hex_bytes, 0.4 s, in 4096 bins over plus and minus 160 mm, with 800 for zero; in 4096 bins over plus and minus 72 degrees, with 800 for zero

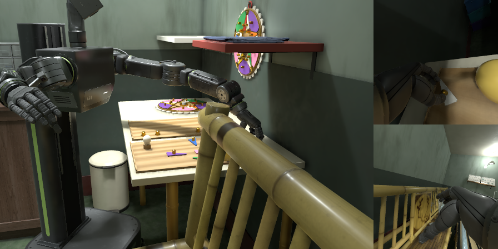R -261 179 608, 69 69 -20, 32 -54 -78, 81, tips 13 -10 103, 18 89 104, 3 90 105, -11 90 102, -24 88 86. L 232 390 1081, 0 100 0, -86 0 50, 31, tips 13 -17 104, 20 -61 105, 5 -61 105, -8 -34 55, -18 -33 50. Base. Camera 437, 0 29 96, 100 -1 0

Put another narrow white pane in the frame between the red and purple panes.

8008008008008008000008008008008008008008008008008008008008008008007EA8137F48008008009F0800800800800800800800800800800800800800800800800800800
